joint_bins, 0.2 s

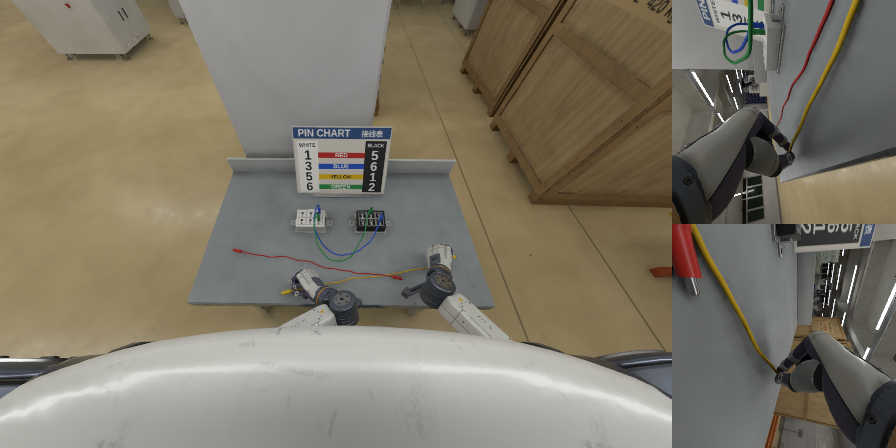R joints -14 33 -26 102 -43 -57 35, 423 -373 31, 20 -71 -67, 98 18 10, 0, tips 13 40 126, 17 54 126, 7 44 66, -10 41 59, -21 41 53. L joints 1 8 -62 91 -52 -109 51, 325 133 29, -8 74 -67, -98 -19 -9, 0, tips 15 -36 124, 17 -52 125, 7 -44 66, -10 -42 59, -21 -41 53. Torso joints 853. Base. Head 0 58. Camera 119 0 750, 53 0 -85, 0 -100 0

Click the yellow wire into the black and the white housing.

128 128 128 128 128 128 128 0 128 128 128 128 128 128 128 128 128 128 128 128 128 128 129 128 128 128 128 128 128 128 0 128 127 128 128 128 128 128 128 129 128 128 129 128 128 128 128 128 128 128 128 128
